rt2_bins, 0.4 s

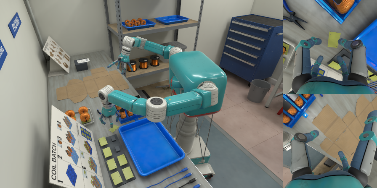R 502 -195 1007, 36 10 -93, 27 -96 0, 75, tips 0 -44 123, 96 0 108, 0 44 123, -96 0 108. L 595 178 862, 2 -3 -100, -99 -15 -2, 60, tips 0 36 123, 36 0 123, 0 -37 123, -37 0 123. Base. Camera 510 957 1604, -11 -81 -58, -99 15 -2

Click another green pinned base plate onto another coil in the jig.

0 128 128 128 128 128 128 102 128 128 128 128 128 128 128 128 128 128 128 128 122 130 128 133 131 113 134 128 128 128 128 128 128 128 128 128 128 128 128 128 128 128
